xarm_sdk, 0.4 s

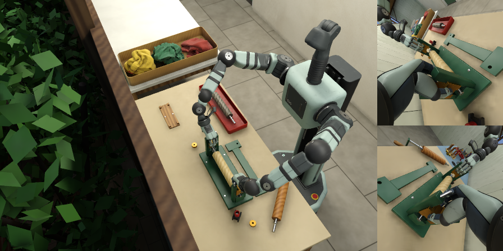R 535 -92 139, -5 0 -100, -5 100 1, 27, tips 11 14 105, 18 53 105, 3 53 106, -11 53 102. L 532 197 137, 7 -3 -100, 6 100 -3, 27, tips 12 -14 104, 17 -54 106, 3 -54 106, -11 -53 102. Base. Camera 914 783 1487, -18 -60 -78, -92 39 -9
right.set_servo_cartesian([534.8, -92.3, 138.6, 179.7, -2.6, -177.1])
right.set_gripper_position(287)
right.move_thumb(11.4, 13.6, 104.6)
right.move_index(17.7, 53.5, 105.4)
right.move_middle(2.7, 53.2, 105.5)
right.move_ring(-10.7, 53.0, 102.5)
left.set_servo_cartesian([531.7, 197.4, 136.8, -178.3, 3.8, 176.6])
left.set_gripper_position(286)
left.move_thumb(12.0, -14.2, 104.2)
left.move_index(16.8, -54.0, 106.0)
left.move_middle(3.1, -53.8, 105.9)
left.move_ring(-11.2, -53.3, 102.4)
base.move(0.0, 0.0, 0.0)

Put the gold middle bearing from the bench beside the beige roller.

right.set_servo_cartesian([534.2, -92.7, 114.8, 179.6, -2.3, -177.3])
right.set_gripper_position(126)
right.move_thumb(12.0, 44.5, 95.6)
right.move_index(16.5, 37.5, 99.3)
right.move_middle(3.5, 43.1, 101.3)
right.move_ring(-9.9, 48.4, 101.4)
left.set_servo_cartesian([531.2, 197.4, 112.7, -178.3, 4.0, 176.6])
left.set_gripper_position(128)
left.move_thumb(13.0, -44.1, 95.2)
left.move_index(17.6, -39.7, 101.5)
left.move_middle(4.1, -43.2, 101.3)
left.move_ring(-10.5, -47.6, 100.5)
base.move(0.2, 0.0, 0.0)
